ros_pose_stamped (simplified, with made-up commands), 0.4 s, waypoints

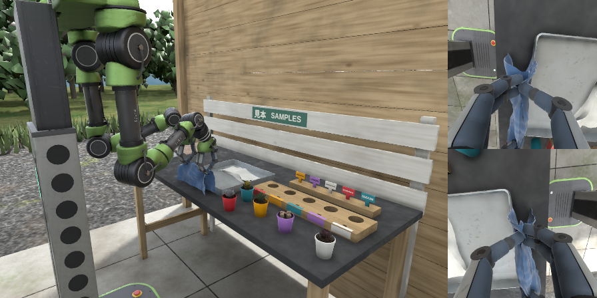R 444 -89 908, -2 0 -100, -100 -1 2, 0, tips 0 -5 141, 12 7 144, -12 7 144. L 443 88 909, -3 0 -100, 100 1 -3, 0, tips 0 3 141, 12 -7 146, -12 -11 144. Base. Camera -211 -1118 1320, 57 78 -25, 81 -59 -1
right_pose: {position: {x: 0.4436, y: -0.0885, z: 0.9082}, orientation: {x: 0.709, y: -0.705, z: -0.008, w: 0.009}}
right_gripper: {position: 0.0000}
right_thumb: {thumb_x: 0.0000, thumb_y: -0.0053, thumb_z: 0.1410}
right_index: {index_x: 0.0115, index_y: 0.0068, index_z: 0.1438}
right_middle: {middle_x: -0.0115, middle_y: 0.0065, middle_z: 0.1441}
left_pose: {position: {x: 0.4432, y: 0.0881, z: 0.9086}, orientation: {x: -0.705, y: -0.709, z: 0.010, w: 0.008}}
left_gripper: {position: 0.0000}
left_thumb: {thumb_x: 0.0000, thumb_y: 0.0026, thumb_z: 0.1405}
left_index: {index_x: 0.0115, index_y: -0.0073, index_z: 0.1456}
left_middle: {middle_x: -0.0115, middle_y: -0.0111, middle_z: 0.1435}
base: {forward: 0.0000, left: 0.0000, turn_left: 0.000}

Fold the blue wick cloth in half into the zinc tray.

right_pose: {position: {x: 0.4730, y: -0.0883, z: 0.9053}, orientation: {x: 0.709, y: -0.705, z: -0.020, w: 0.018}}
right_thumb: {thumb_x: 0.0000, thumb_y: 0.0144, thumb_z: 0.1291}
right_index: {index_x: 0.0115, index_y: -0.0100, index_z: 0.1349}
right_middle: {middle_x: -0.0115, middle_y: -0.0113, middle_z: 0.1351}
left_pose: {position: {x: 0.4726, y: 0.0881, z: 0.9055}, orientation: {x: -0.705, y: -0.709, z: 0.020, w: 0.019}}
left_thumb: {thumb_x: 0.0000, thumb_y: -0.0161, thumb_z: 0.1292}
left_index: {index_x: 0.0115, index_y: 0.0155, index_z: 0.1335}
left_middle: {middle_x: -0.0115, middle_y: 0.0038, middle_z: 0.1365}
base: {forward: 0.0000, left: 0.0001, turn_left: 0.000}
